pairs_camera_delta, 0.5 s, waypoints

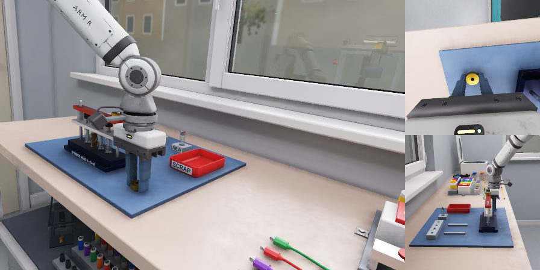R -138 102 566, -9 96 26, -78 -23 59, 29. Base. Camera 284, 10 -96 -26

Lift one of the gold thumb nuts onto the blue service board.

position x=+0 y=+1 z=+1 rotation rx=+0.0 ry=-0.2 rz=-0.1 grip=+13 | base forward=+0 left=+0 turn_left=+0.0
